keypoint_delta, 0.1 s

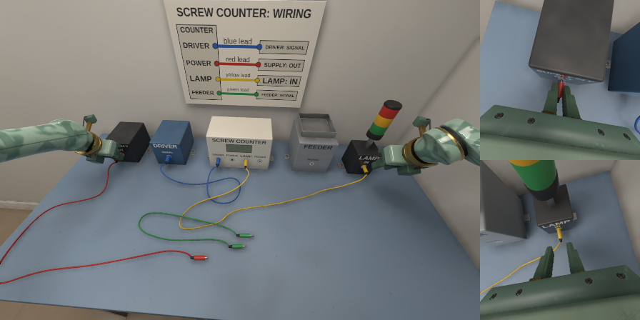R 431 442 404, 3 87 49, 100 1 -7, 26. L -444 504 504, 3 87 48, 100 1 -8, 10. Base. Head 4 46. Camera 559, 0 72 70, 100 0 0

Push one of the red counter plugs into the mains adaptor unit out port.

R500501501 L501501503489499502510499500 B500500500
